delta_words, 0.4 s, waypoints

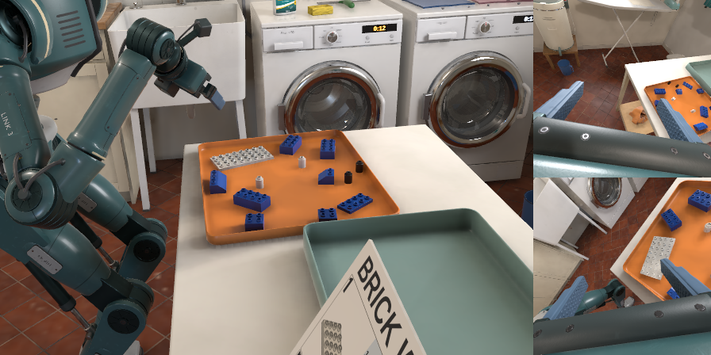R -156 322 1019, 18 64 75, 81 34 -48, 110. L -98 132 1437, 83 50 -26, -32 4 -95, 110. Base. Camera 510, -2 46 89, 100 5 0

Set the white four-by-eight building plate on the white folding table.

R right 47 down 60 away 58 tipnear 18 cw 16 tipleft 9 L right 0 B500500500
